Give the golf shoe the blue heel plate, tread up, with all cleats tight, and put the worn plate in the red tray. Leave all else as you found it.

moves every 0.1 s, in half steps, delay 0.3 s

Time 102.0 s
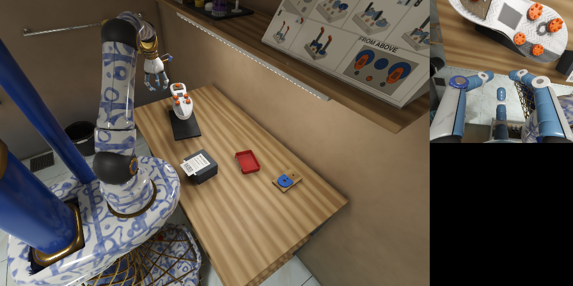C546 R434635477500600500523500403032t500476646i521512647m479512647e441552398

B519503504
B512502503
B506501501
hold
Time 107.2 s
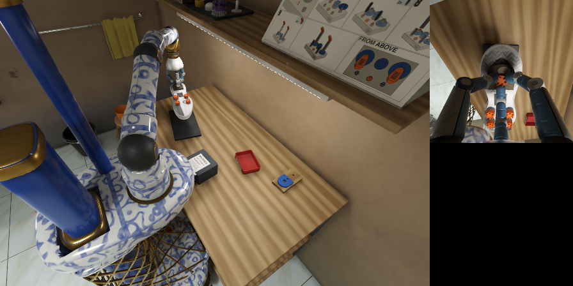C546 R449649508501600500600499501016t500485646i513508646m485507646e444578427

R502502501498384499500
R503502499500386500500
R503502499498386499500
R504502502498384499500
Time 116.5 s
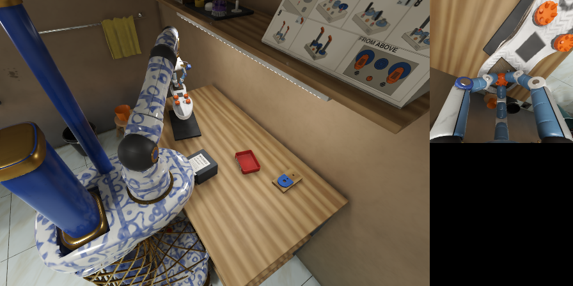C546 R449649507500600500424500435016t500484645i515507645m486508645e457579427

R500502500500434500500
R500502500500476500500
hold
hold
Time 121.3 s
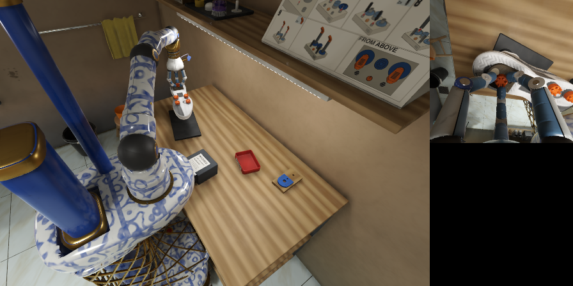C546 R449649507500600500521500402021t500482647i515509648m483509648e440579427

R500500500500454500500t500518491i479488485m523487486
R500500500500412500500t500519490i477487484m524486484
R501498498499390497500m524487485
R501498498499386497500m524488485
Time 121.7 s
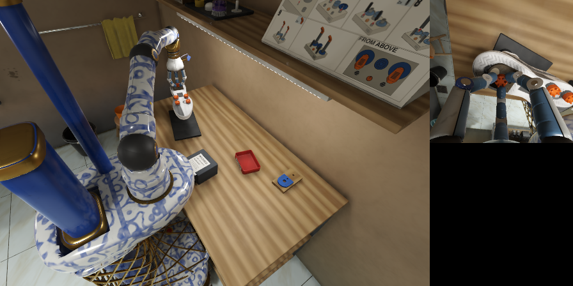C546 R449649507500600500535500406018t500483646i513508647m484508647e440578427

R501498498498386499500
R501498498497388501500i479487486
R503500499498388499500
R503500499500386500500
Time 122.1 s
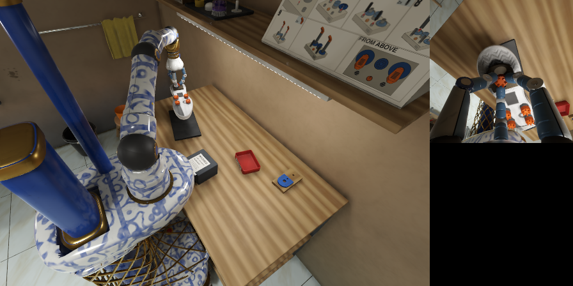C546 R449649508501600500593500463017t500484646i513508646m484508647e442577427

R504498497498386499500
R504498497498386499500
R505500498498388499500
R505500498498388499500
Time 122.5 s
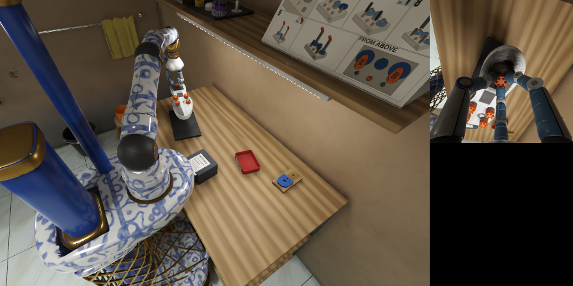C546 R449649508500600500590500545017t500483646i514508646m484508646e445577426

R504500500498386499500
R504500500498386499500
R504500500498386499500
R506500501498388499500
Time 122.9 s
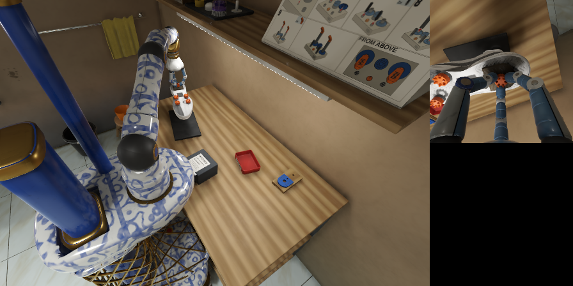C546 R449649507500600500526500597017t500483646i514508646m485508646e448577426

R506500501498388499500
R506500501501388498500
R506500501501386498500
R506500501498386499500
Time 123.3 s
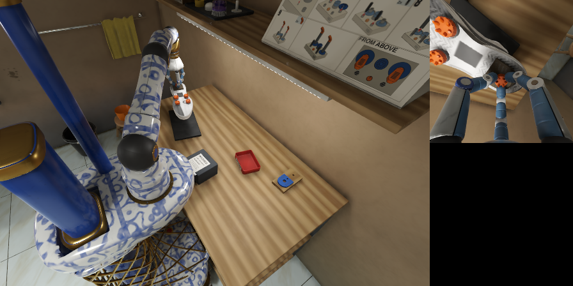C546 R449649507500600499445500583017t500484646i514508646m485508646e451578427

R505500503498388499500
R504500502498388499500t500517491i477487485
R504500502501386498500
R504500502500386500500
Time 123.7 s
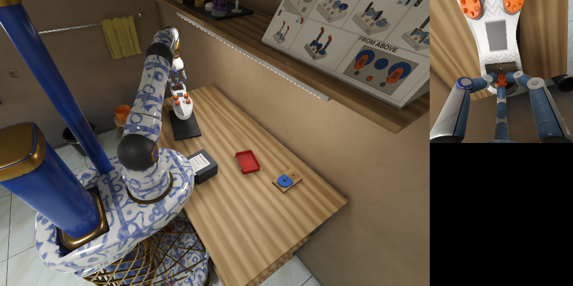C546 R449649507500600500401500514017t500484646i515508647m485509646e454578426

R504500500498386499500
R504500500499388497500
R503500499499388497500
R503502499498394499500
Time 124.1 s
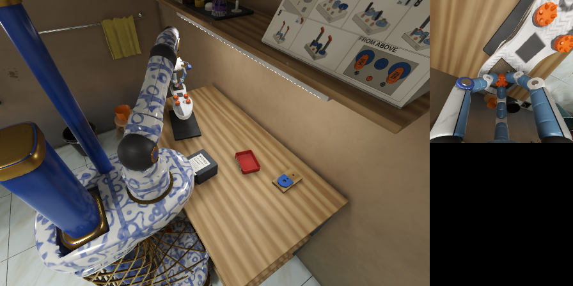C546 R449649507500600500424500435017t500485646i514509646m484509647e457579427

R504502500500432500500
R503500499500476500500
hold
Rm525489485
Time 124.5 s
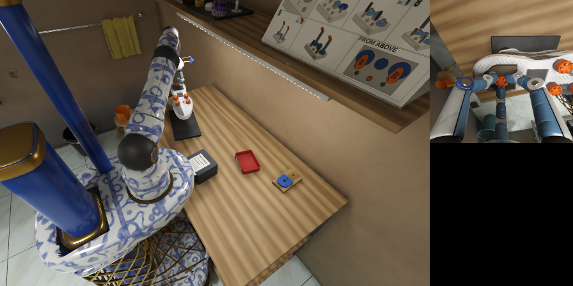C546 R449649507500600500484500401017t500485646i513509646m484508647e459580426

Rt500512494i483489490m519491490
R503500499500504500500t500504498i494496497m507497497
R503500499500506500500t500499500i501500500m499500500
R503500499500508500500t500499500i501501500
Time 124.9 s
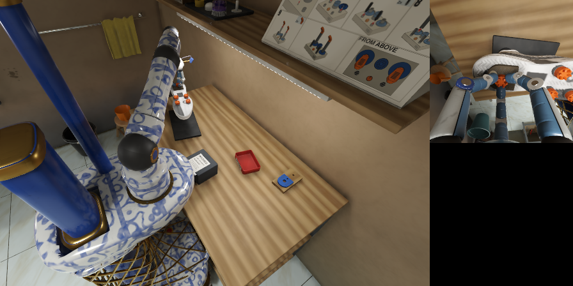C546 R449649507500600500486500401017t500484646i513509646m484509647e459580427

R500500500500516500500t500499500i501501500m499500500
R500500500500552500500t500498500i502501500m499501500
R498500499502588501500t500495500i505503500m496502500
R498498499502606501500t500495500i505502500m496503499
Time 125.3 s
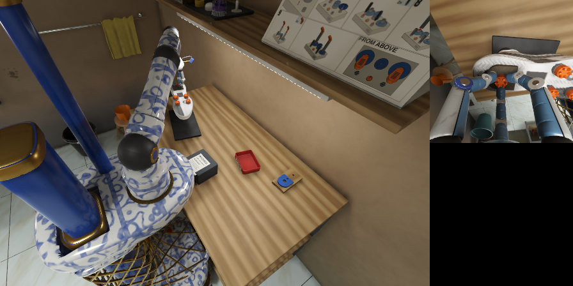C546 R450649507500600500479500402022t500482646i515510647m481510647e459580427

R498498499502610501500t500496500i504502500m498502499
R500500500500610500500
R500502500500610500500m501500500
R500500500502610501500i501500500
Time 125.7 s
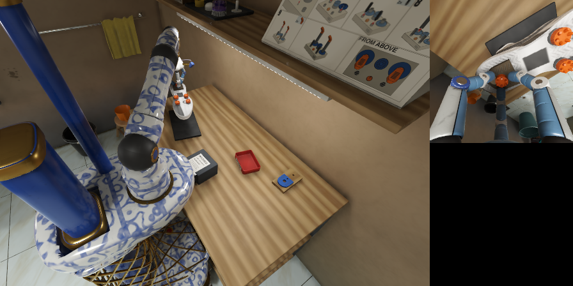C546 R449649507500600500419500441031t500477646i519512647m478512647e457578426

R498498499502610501500
R498498499502610501500
R500500500502602501500
R500500500502564501500
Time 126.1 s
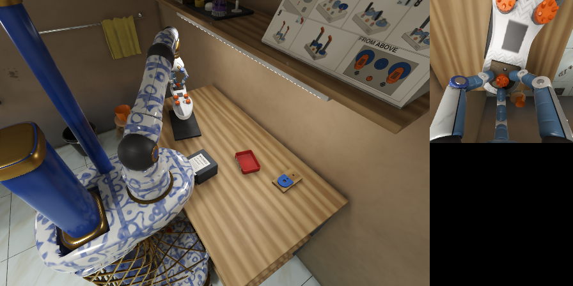C546 R449649507500600500402500519032t500476646i521512647m479512646e454578426

R501500498
hold
hold
Rt500502500i498498500m502499500
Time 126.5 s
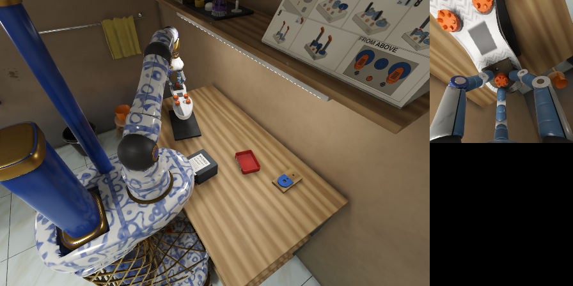C546 R449649507500600501422500563032t500476646i521512647m479512646e452577426

R501500498t500504500i496497500m504498500
Rt500504500i496497500m504498500
Rt500504500i495497500m504497500
Rt500504500i495498500m504497500
Rt500504500i499500500m504497500
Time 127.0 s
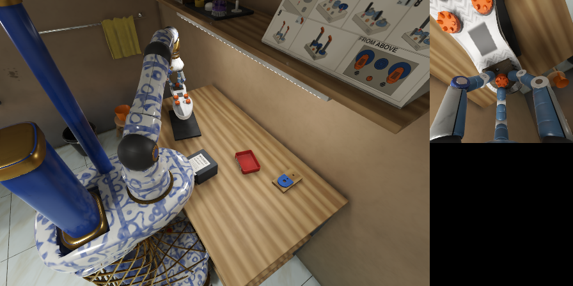C546 R449649507500600500422500563025t500480646i518510647m482511647e452577426

Rt500502500m501500500
R500500500497494501500t500506497i490494495m509495495
R500500500498454499500t500511494i482490490m515491491
R500500500498408499500t500512494i481489489m517490490
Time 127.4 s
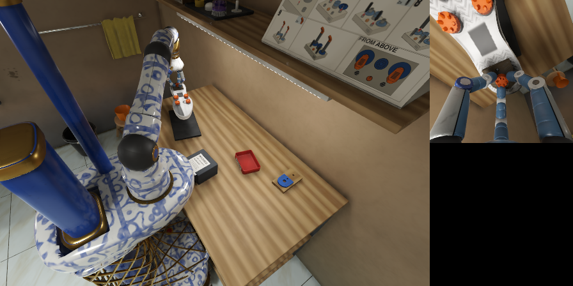C546 R449649507500600501422500563021t500483647i517510647m484509647e452577426

R501500498500388500500t500512494m517492490
R500500500500384500500t500514493i480488488m520491488
R500498500498382499500t500515492i479487487m522490487
R500498500498390499500t500516492i478486486m523490486
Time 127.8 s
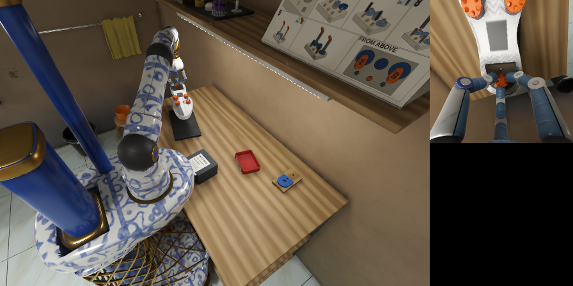C546 R449649507500600500401500512018t500484646i515509646m484507646e454578426

R501494498500432500500
R501490498500476500500
Rt500513493i481488488m521492488
Rt500511495i484490491m517494492
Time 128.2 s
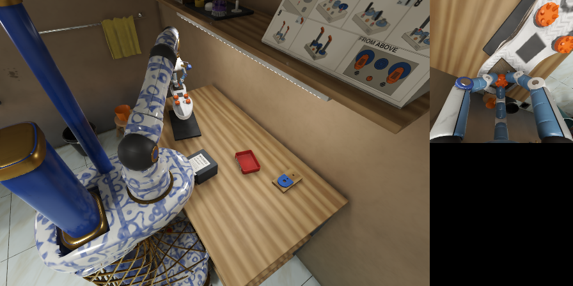C546 R449649507500600500418500443017t500484646i514508646m485508646e457578426

hold
hold
R499480497m517493491
R502464488500502500500
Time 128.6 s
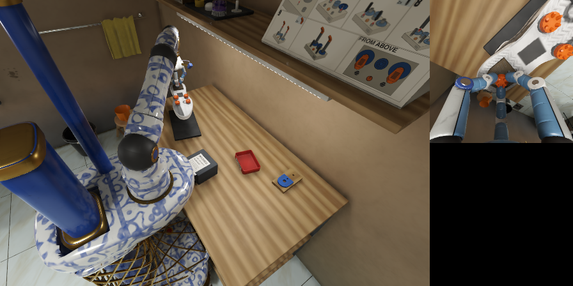C546 R449648507500600500419500442018t500484646i515508647m485508646e456578426

R510456456500512500500
R519458422500524500500
R527456394500532500500t500512494i482491490m517491491
R534458382499536502500t500514493i479490488m519489489
